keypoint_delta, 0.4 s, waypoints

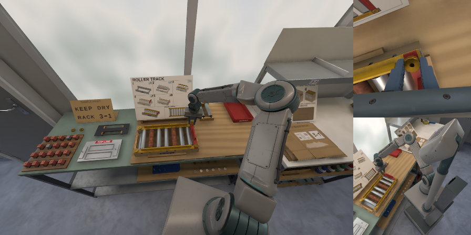R 106 628 519, 0 100 0, 99 0 -17, 23. Base. Head 18 48. Camera 731, 0 74 67, 100 0 0

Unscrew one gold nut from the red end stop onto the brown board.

R562470507509500512493500492 B500500500
